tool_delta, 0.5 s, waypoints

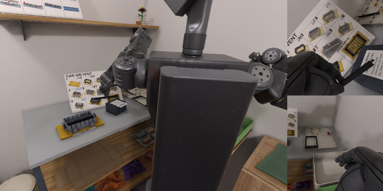R 446 218 720, -52 85 -6, -9 2 100, 81, tips 13 -10 103, 18 89 104, 3 90 105, -11 90 102, -24 88 86. L -245 421 935, -9 99 10, 38 12 -92, 0, tips 13 -32 104, 21 -44 106, 5 -46 105, -8 -35 52, -18 -34 47. Base. Camera 578, 1 40 92, 100 -4 0

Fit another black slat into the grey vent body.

R499506501500500500500t500500500i500500500r500500500 L501496503499500500499t501497499i499502499m500502500r500500499l500500500 B496498506
